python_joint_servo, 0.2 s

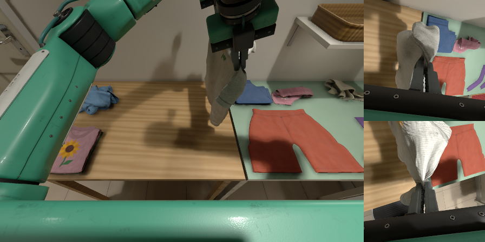R joints 135 29 -104 117 114 -100 80, 453 -139 396, 20 -33 -92, -4 -94 33, 4. L joints 99 -3 -67 55 -96 91 59, 705 -137 397, 20 -33 -92, -3 -94 33, 4. Torso joints 574. Base. Head 0 53. Camera 130 -1 597, 60 0 -80, 0 -100 0
right.servo_j([2.356, 0.511, -1.810, 2.037, 1.992, -1.747, 1.394])
right.gripper.move(0.004)
left.servo_j([1.731, -0.048, -1.171, 0.958, -1.668, 1.580, 1.023])
left.gripper.move(0.004)
torso.move(0.574)
base.move(0.000, 0.000, 0.000)
head.move(-0.001, 0.921)

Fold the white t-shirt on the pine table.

right.servo_j([2.354, 0.508, -1.810, 2.034, 1.994, -1.747, 1.396])
right.gripper.move(0.000)
left.servo_j([1.730, -0.045, -1.172, 0.961, -1.671, 1.578, 1.023])
left.gripper.move(0.005)
head.move(-0.003, 0.921)
